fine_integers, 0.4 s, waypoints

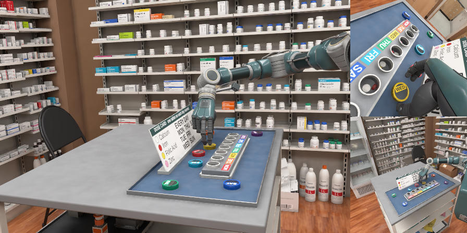R 479 -309 41, 0 -1 -100, 36 93 -1, 57, tips 15 11 125, 24 84 126, 6 83 125, -10 40 66, -21 39 59. Base. Camera 701 883 379, -9 -97 -21, -99 10 -5
47920,-30940,4056,-5790,-30858,191,5698,1498,1133,12462,2391,8354,12574,619,8310,12546,-986,4027,6573,-2115,3890,5914,0,0,0

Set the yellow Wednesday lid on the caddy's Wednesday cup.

47940,-30869,1667,-5789,-30854,187,5616,1504,1126,12462,2391,8254,12574,619,8237,12546,-988,4031,6614,-2140,3892,6003,3,1,0
